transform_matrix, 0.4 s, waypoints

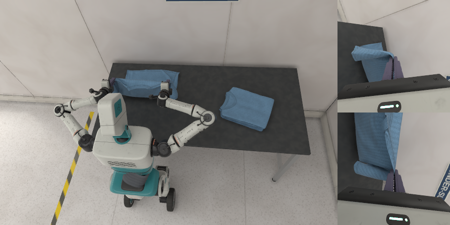R 542 -205 1133, 90 0 -44, 44 0 90, 3. L 544 188 1133, 90 -1 -44, 44 -1 90, 4. Base. Camera -527 -461 2553, 50 14 -86, 11 -99 -9
right matrix: -0.003 0.444 0.896 0.542 1.000 -0.002 0.004 -0.205 0.004 0.896 -0.444 1.133; gripper: 0.003
left matrix: 0.012 0.445 0.895 0.544 1.000 -0.006 -0.011 0.188 0.000 0.896 -0.445 1.133; gripper: 0.004
base: 0.000 0.000 0.000

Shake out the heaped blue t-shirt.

right matrix: -0.003 0.499 0.866 0.526 1.000 0.004 0.001 -0.206 -0.003 0.866 -0.499 1.114; gripper: 0.006
left matrix: 0.003 0.497 0.868 0.528 1.000 -0.002 -0.003 0.189 0.001 0.868 -0.497 1.114; gripper: 0.005
